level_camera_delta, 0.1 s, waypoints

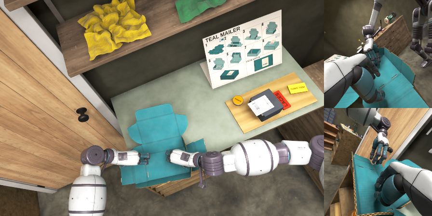R -107 1174 260, -28 95 13, -87 -31 38, 12, tips 20 45 151, 30 77 155, 6 77 155. L -283 1135 252, 17 98 10, -98 18 -10, 48, tips 22 -23 153, 30 -91 155, 6 -92 154. Base. Camera 1200, -13 90 42, 99 15 0

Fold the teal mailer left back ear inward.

R498513502500500500510t502490503i500500500m500500500 L457497512511500478493t500494500i500505500m500503500 B500500500
